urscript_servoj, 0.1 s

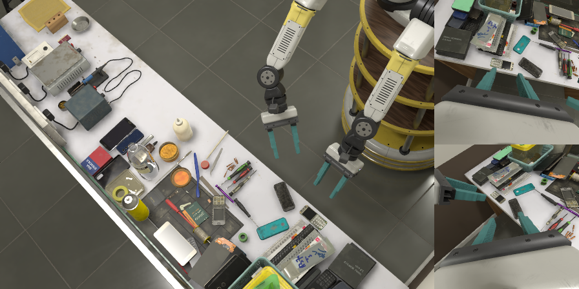R joints 0 54 -5 80 64 38 69, 804 -23 130, 40 60 -69, 84 -55 0, 60. L joints -12 50 -16 94 109 2 73, 807 146 107, 62 0 -79, 0 -100 0, 54. Camera 1282 469 1606, -21 -41 -89, -71 68 -15
servoj([-0.0070, 0.9461, -0.0871, 1.3990, 1.1228, 0.6642, 1.2091]) # right
rq_move(117) # right
servoj([-0.2007, 0.8649, -0.2791, 1.6414, 1.9063, 0.0345, 1.2818]) # left
rq_move(130) # left

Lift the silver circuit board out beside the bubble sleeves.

halt
